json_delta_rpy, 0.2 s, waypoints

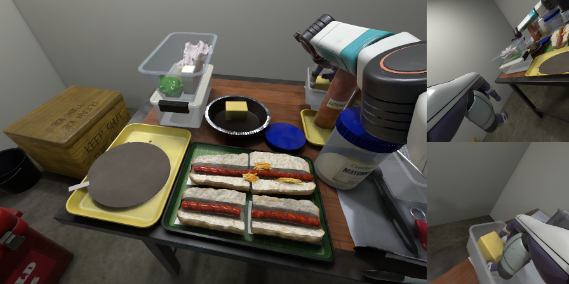R 841 -250 814, 22 -5 -97, 45 -88 15, 28, tips 15 13 122, 15 80 123, 6 33 81, -8 29 73, -17 30 64. L 397 538 923, 30 -20 -93, -77 52 -36, 10, tips 15 -27 122, 15 -68 123, 6 -36 87, -9 -31 78, -19 -32 70. Camera 175 15 1131, 69 13 -71, 18 -98 0

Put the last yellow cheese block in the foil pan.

{"right": {"position": {"x": 0.3, "y": 0.1, "z": -1.2}, "rotation": {"roll": 0.1, "pitch": 0.1, "yaw": 0.1}, "grip": 0.14, "thumb": {"thumb_x": 0.1, "thumb_y": 17.4, "thumb_z": -3.0}, "index": {"index_x": 1.6, "index_y": -17.6, "index_z": -1.0}, "middle": {"middle_x": 0.0, "middle_y": -1.2, "middle_z": -4.6}, "ring": {"ring_x": 0.0, "ring_y": -1.2, "ring_z": -4.5}, "little": {"little_x": 0.9, "little_y": -0.3, "little_z": -3.1}}, "left": {"position": {"x": 0.6, "y": -0.2, "z": -0.1}, "thumb": {"thumb_x": -0.6, "thumb_y": 0.0, "thumb_z": 0.0}, "index": {"index_x": -0.2, "index_y": 0.5, "index_z": 0.0}, "middle": {"middle_x": 0.0, "middle_y": -0.2, "middle_z": -0.6}, "ring": {"ring_x": -0.1, "ring_y": 0.0, "ring_z": -0.1}, "little": {"little_x": 0.4, "little_y": -0.1, "little_z": 0.2}}}
